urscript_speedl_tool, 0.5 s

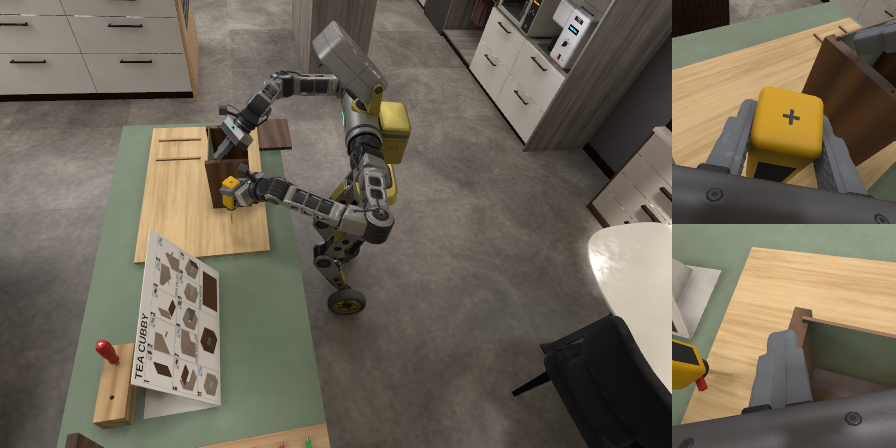R -290 896 991, -60 67 -44, -59 0 81, 0. L -233 905 866, -75 47 47, 53 1 85, 42. Base. Camera 2019, 8 77 63, 99 -11 0

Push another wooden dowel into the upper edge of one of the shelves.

speedl(in_tool([0.021, 0.000, -0.027, 0.00, 0.00, 0.00]), a=5) # right
rq_move(254) # right
speedl(in_tool([0.000, 0.000, 0.000, 0.00, 0.00, 0.00]), a=5) # left
rq_move(181) # left
set_base([0.000, 0.000, 0.000])
